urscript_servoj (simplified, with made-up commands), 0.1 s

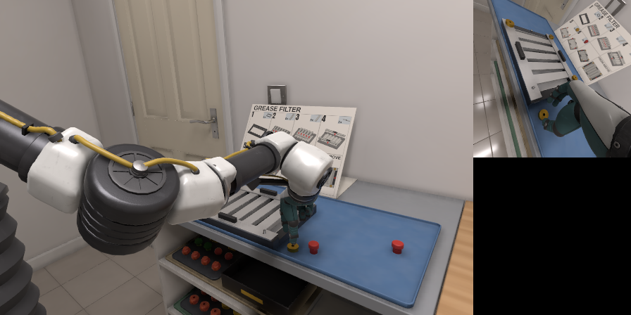R joints 10 54 71 78 -60 -43, 437 -560 903, 0 1 -100, 93 36 0, 33, tips 15 22 124, 24 71 125, 6 71 125, -10 40 66, -21 39 59. Torso joints 441. Base. Camera -164 -690 1284, 88 37 -30, 36 -93 -7
servoj([0.1785, 0.9508, 1.2390, 1.3580, -1.0465, -0.7583])
rq_move(166)
set_thumb([0.015, 0.022, 0.124])
set_index([0.024, 0.071, 0.125])
set_middle([0.006, 0.071, 0.125])
set_ring([-0.010, 0.040, 0.066])
set_little([-0.021, 0.039, 0.059])
set_torso([0.441])
set_base([0.000, 0.000, 0.0000])

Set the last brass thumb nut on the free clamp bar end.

servoj([0.1851, 0.9517, 1.2235, 1.3650, -1.0514, -0.7807])
rq_move(165)
set_little([-0.021, 0.039, 0.058])
set_base([0.000, 0.000, 0.0001])
